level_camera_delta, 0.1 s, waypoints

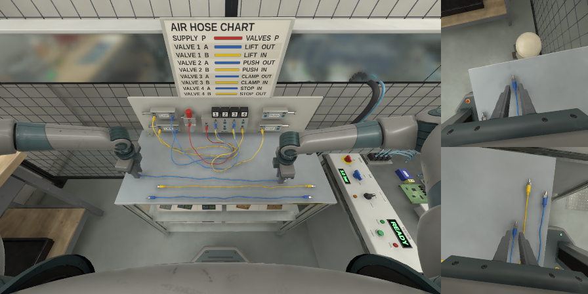R 279 704 348, 15 99 -1, -4 -1 -100, 22. L -395 704 375, -14 99 0, 4 0 100, 22. Base. Head 0 53. Camera 737, 0 80 60, 100 0 0

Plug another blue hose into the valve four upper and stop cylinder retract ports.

R502519500500500500500 L496519501500501500500 B500500500 E500498
